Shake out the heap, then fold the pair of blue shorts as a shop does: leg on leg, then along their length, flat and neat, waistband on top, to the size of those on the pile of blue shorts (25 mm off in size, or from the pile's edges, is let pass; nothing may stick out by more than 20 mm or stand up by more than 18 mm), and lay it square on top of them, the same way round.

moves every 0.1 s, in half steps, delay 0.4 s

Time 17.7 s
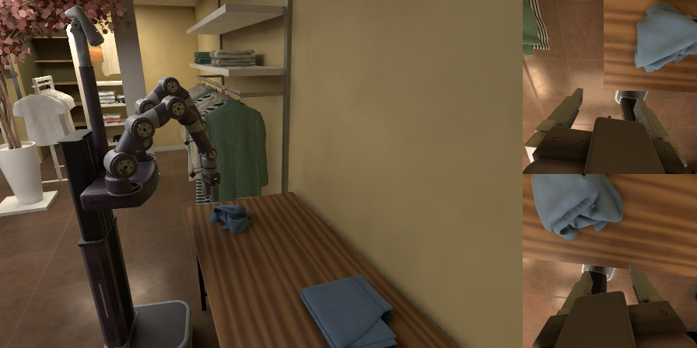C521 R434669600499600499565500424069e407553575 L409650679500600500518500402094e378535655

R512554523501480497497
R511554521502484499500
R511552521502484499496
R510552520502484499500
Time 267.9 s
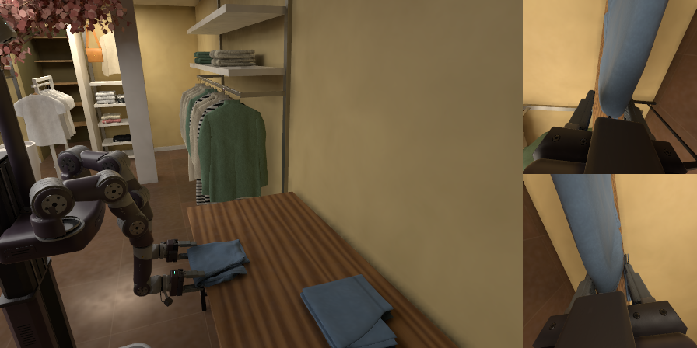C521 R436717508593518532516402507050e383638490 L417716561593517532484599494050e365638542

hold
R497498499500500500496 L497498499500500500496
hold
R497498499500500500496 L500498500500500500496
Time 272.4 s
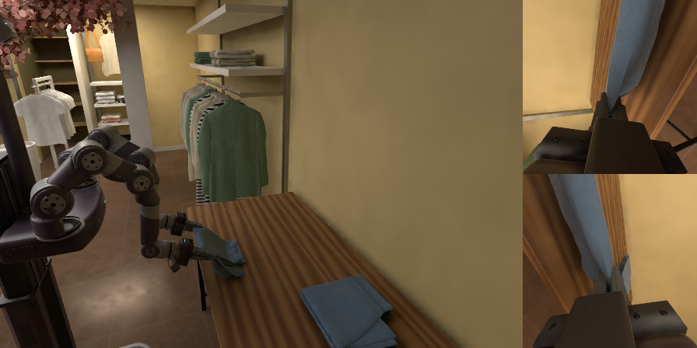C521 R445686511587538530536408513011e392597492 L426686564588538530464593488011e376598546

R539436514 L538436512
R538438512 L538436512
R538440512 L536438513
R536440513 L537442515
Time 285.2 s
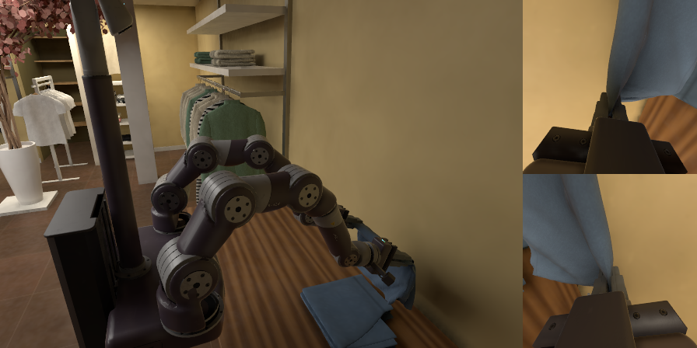C521 R606644445589534531532406511011e517568406 L587644498589533531468594489011e494568474

R537502510502500495500 L537504510502500495500
R531506508502500495500 L531506511501500493500
R527510509502500495500 L526512511
R524518508502502495500 L523520510502500495500
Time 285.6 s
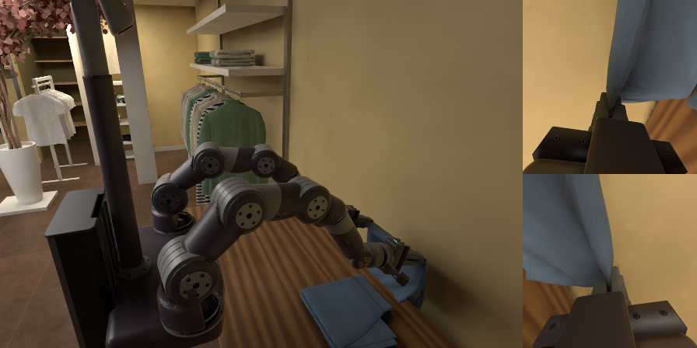C521 R616645448590530532528404510011e522575407 L597645501590530532472595491011e498575475

R522526507502502495500 L522524509
R516530505 L516530505503500496500
R511530503501500497500 L509530504501500497500
R505532502 L504532503
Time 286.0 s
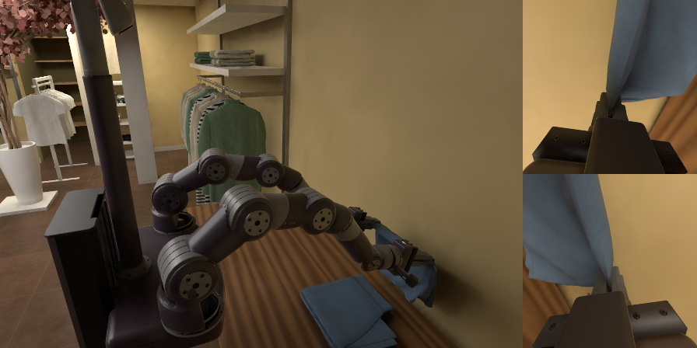C521 R624647451591526532525404509011e525583408 L605647504591526532475596491011e502583477

R502534499 L501532502
R500536500 L500536500
R500534500 L498534501
R497522499 L497522499
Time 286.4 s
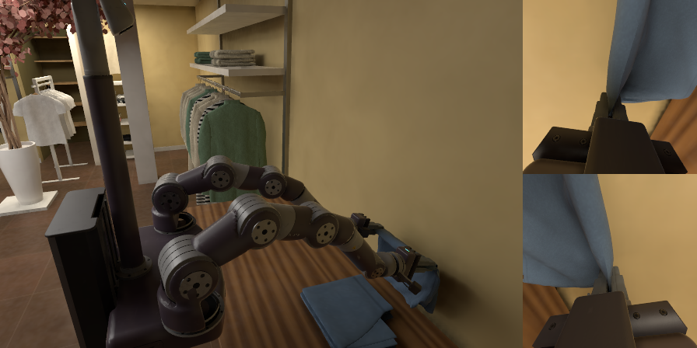C521 R627654452592525531523403508011e528592409 L609654505592525532477597492011e504593477

hold
L496496500
hold
hold
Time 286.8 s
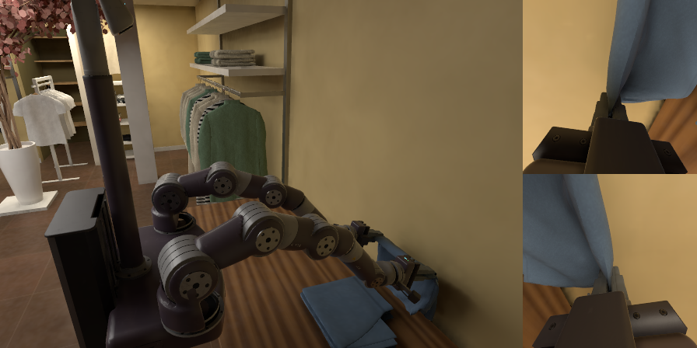C521 R628662452592525531523403508011e529602410 L609663505592525532477597492011e504603477

hold
R499496498 L497496499
R499494498
L496494500
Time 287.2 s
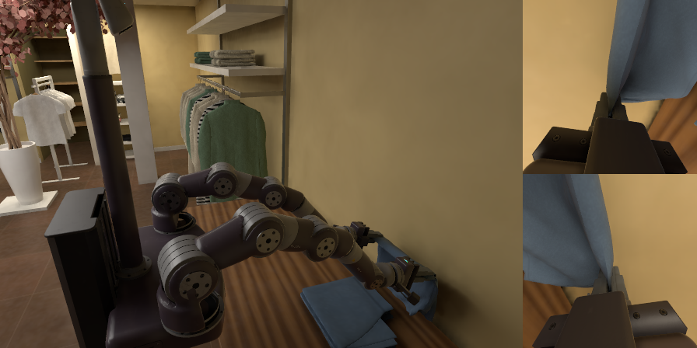C521 R628662452592524531523403508011e529602410 L609662505592524532477597492011e504603477

hold
hold
hold
hold
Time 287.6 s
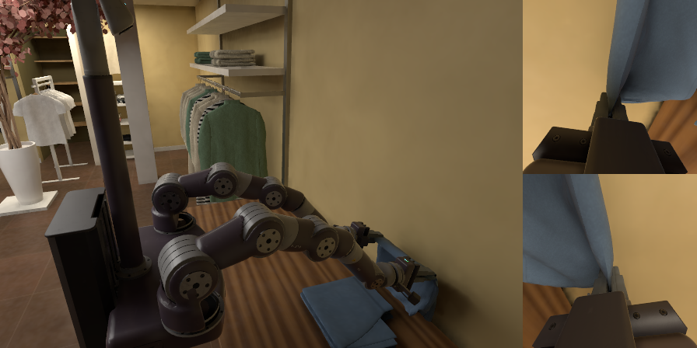C521 R628662452592524531523403508011e529602410 L609662505592525532477597492011e504603477

hold
hold
hold
hold
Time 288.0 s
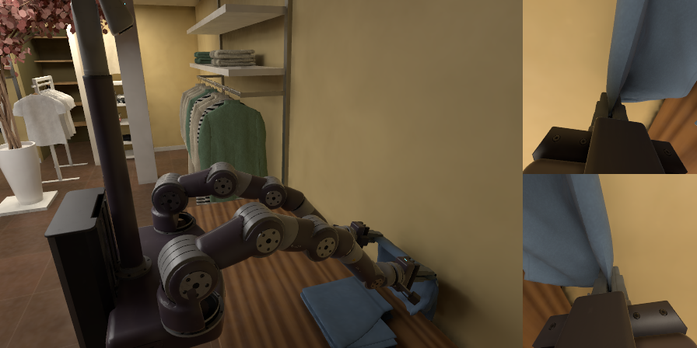C521 R628662452592524531523403508011e529602410 L609662505592525532477597492011e504603478

hold
hold
hold
hold
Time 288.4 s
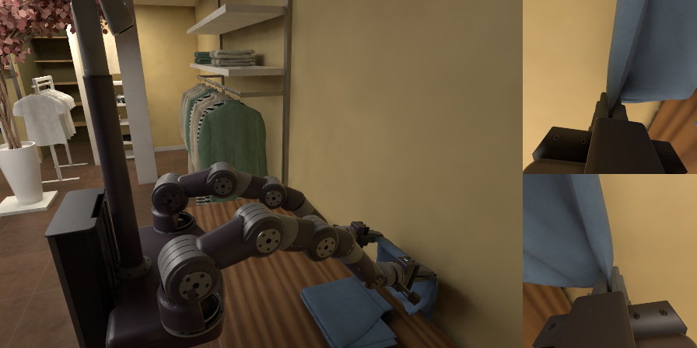C521 R628662452592524531523403508011e529602410 L609662505592525532477597492011e504603478

hold
hold
hold
R495508498 L495508498
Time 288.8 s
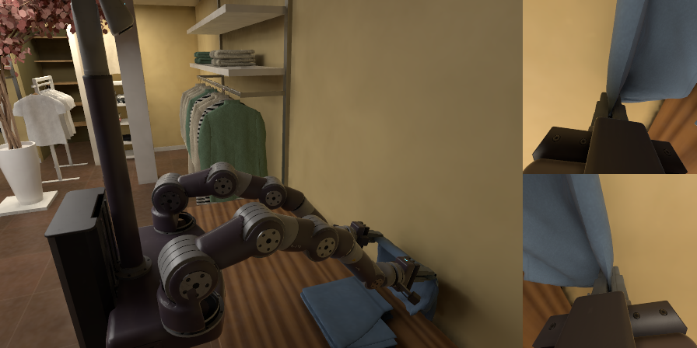C521 R628662452592524531523403508011e529602410 L609662505592525532477597492011e504603478

R495520498 L494520497
R492526497 L492526497502500499500
R489524497 L492524497
R484524495 L487524496
R483522493 L483522493
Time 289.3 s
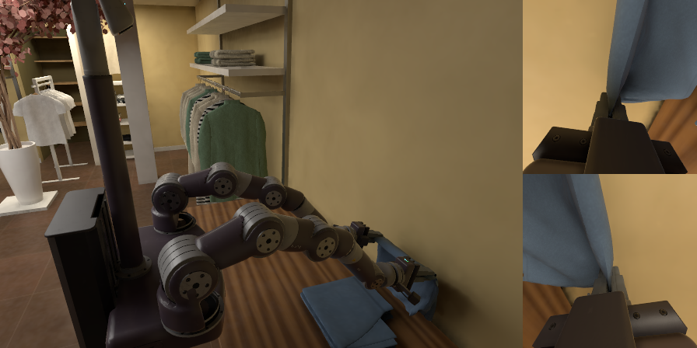C521 R628664452592525531523403508011e529604410 L609664505592525532477597492011e504605477

R478522493 L478522493
R476520492 L476518492
R473514491 L473514491
R470510491 L470512491
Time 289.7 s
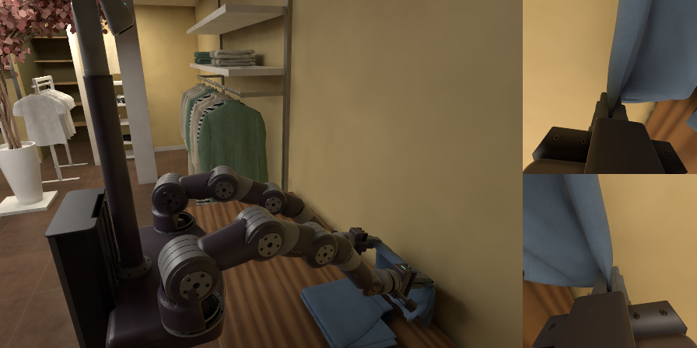C521 R627669452592524531523403508011e528607410 L608669505592524532477597492011e504609477

R467508488 L465510489
R465508489501498502500 L462508488498500501500
R462510488 L462508488
R462510488499500503500 L464508487499500503500
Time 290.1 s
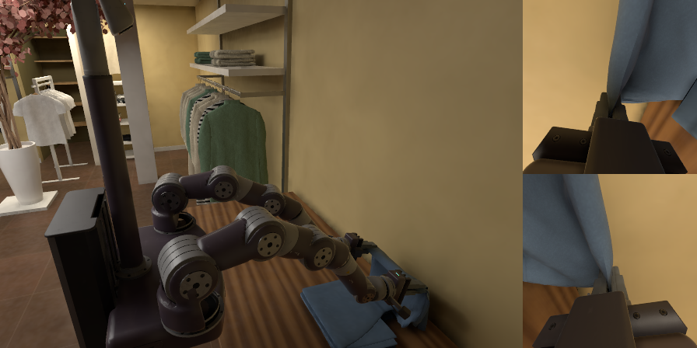C521 R622674450592524531523403508011e527608410 L604673503592524532477597493011e503609477

R462510488 L464512487
R462510488 L462512488499500503500
R461514486499500503500 L460512487
R461512486 L460512487499500503500
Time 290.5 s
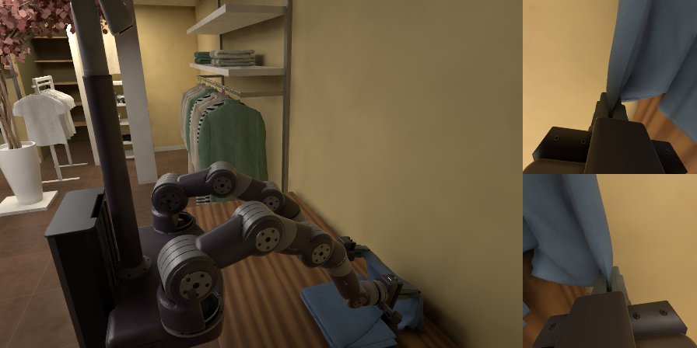C521 R615676448591525532524403508010e526605409 L596676501592525532476597492011e502606476

R460512487499500503500 L460512487
R460512487 L462512488
R475506491 L475508491500500500500
L489502497
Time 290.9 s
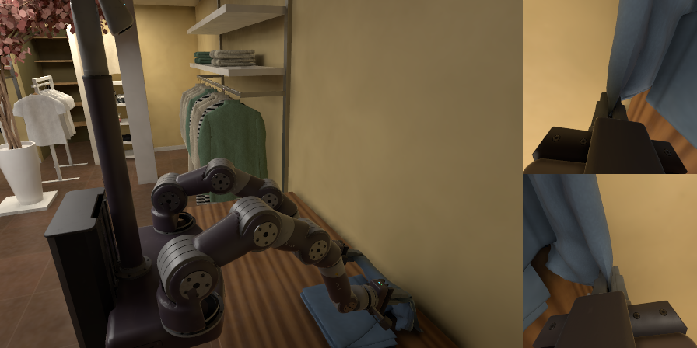C521 R607679445591527532526404509010e524603409 L589679498591527531474596491011e501604475

hold
hold
hold
hold
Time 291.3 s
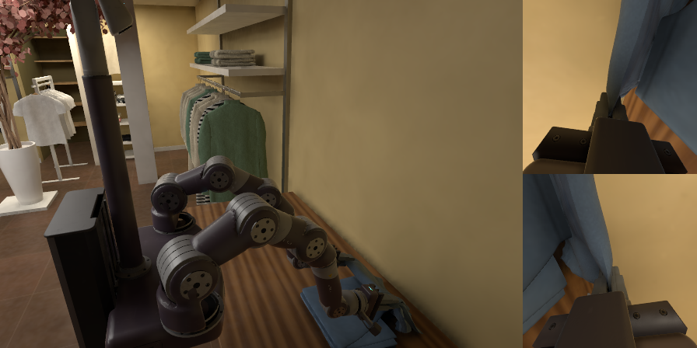C521 R600682442590529532527404510010e523602410 L582682496591528531473596491011e500603473

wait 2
R485506497 L484504495499500503500
R471516492499502503500 L470514491
R465520489 L465518489
R465518489 L465520489500498500500
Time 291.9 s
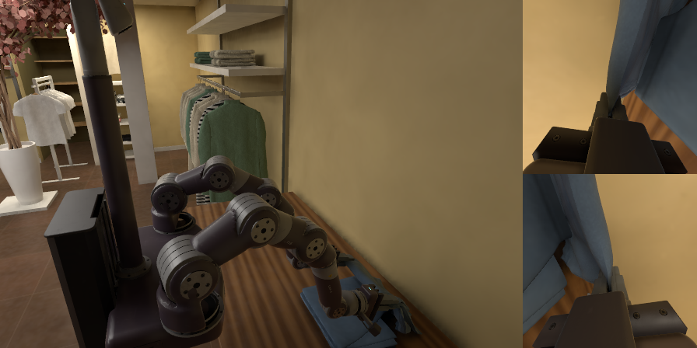C521 R600682442590529532527404510010e523602409 L582682496591528531473596491011e500603473

R465518489 L467518488
R468518490500500500500 L467518488498500501500
R465520489 L465518489
R465520489501500502500 L465518489501500502500
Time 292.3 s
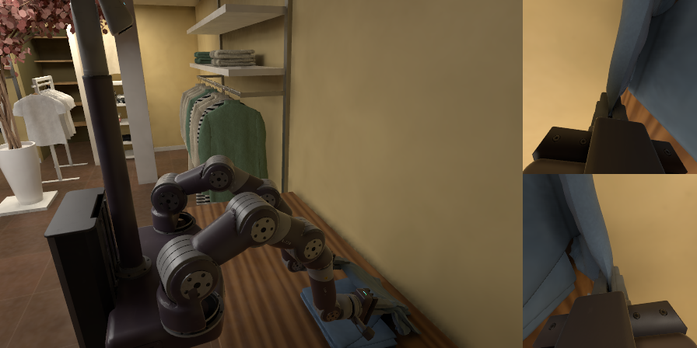C521 R595685441590530531528405510010e521603410 L576685494590530531472595490011e499603473

R465520489 L465520489501500502500
R465520489498500501500 L465520489
R464520487498500501500 L462520488498500501500
R464520487 L464520487
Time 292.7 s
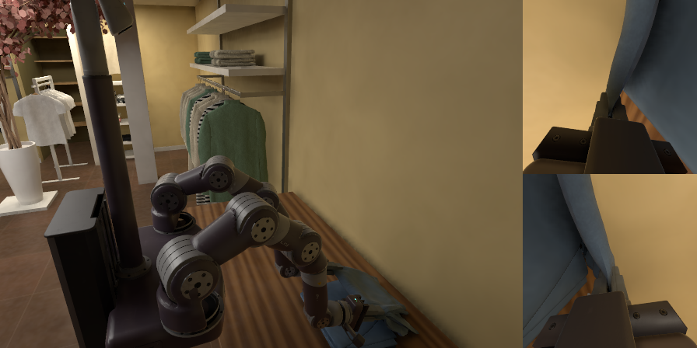C521 R588690439590531531529405510010e520605410 L569690491590531531471595490011e499605471

R462520488501500502500 L464520487499500503500
R463520490499500503500 L462520488
R465518489 L465518489
R467518488499500503500 L467518488499500503500
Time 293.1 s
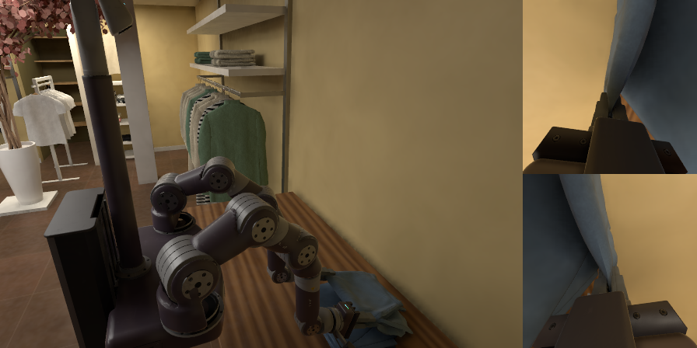C521 R581694436590532530530405511010e518608411 L563694489590532531470595489011e497608470

R470516491 L470516491
R472514490 L472514490
R473512491 L473512491
R476510492 L476510492
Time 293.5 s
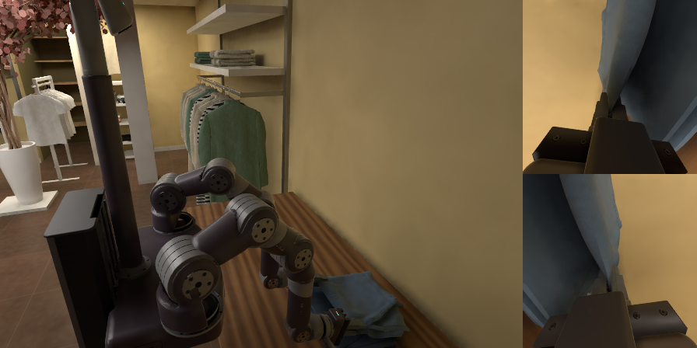C521 R573699433589534530532406511010e515612411 L555699486589534531468594489011e496612467

R484506495 L484506495
hold
hold
hold
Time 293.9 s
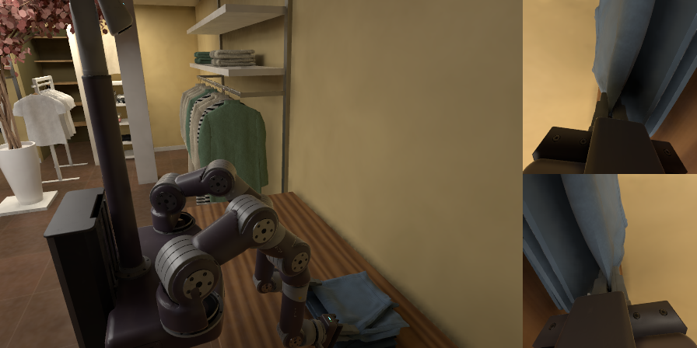C521 R569702432589534530532406511010e514614411 L550702485589534531468594489011e495614466

hold
R489498501501498502500 L494500501
R482500500 L489502501500502500500
R481502499 L487502500
R486502498 L487502498
hold
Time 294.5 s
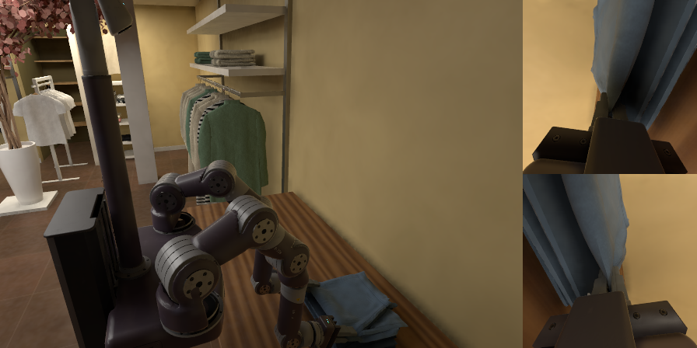C521 R567703431589534530532406511010e513615412 L549703484589534531468594489011e494615466

hold
hold
R497498499
R497498499500500500513 L497498499498500501513
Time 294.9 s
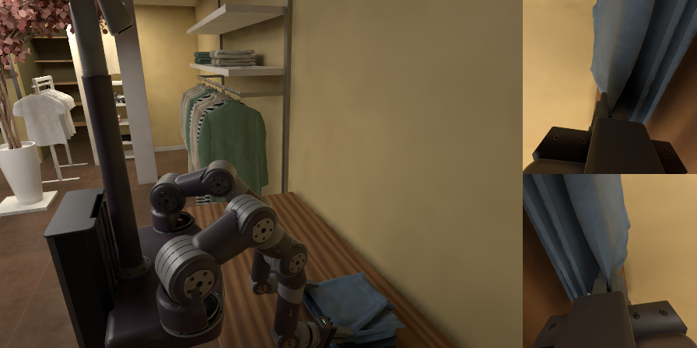C521 R564704431589535531533406511010e512615412 L547703484589534530468594489011e494615466

R499494498 L498494501
R501490497498500501514 L498494501499500503514
R503486501 L501490502
R503492501498500501513 L499494503499498503514
R504486500 L502490504499498503500
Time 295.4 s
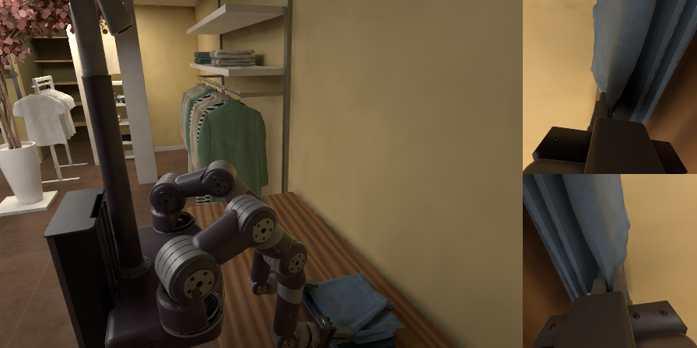C521 R564703431589534531533406511024e512615412 L547703484589534530468594489024e494615466

R504490500499500503500 L502494504498500505500
hold
hold
L499498503
